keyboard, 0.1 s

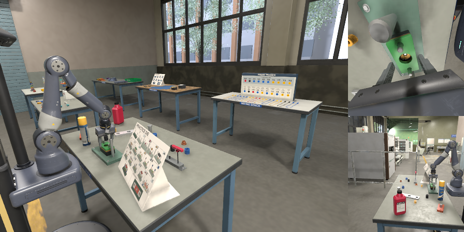R -461 496 1108, -17 97 18, -74 0 -67, 66. Base. Camera 580, -1 29 96, 100 4 0

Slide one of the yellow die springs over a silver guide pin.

> d7 r13 w1 l1
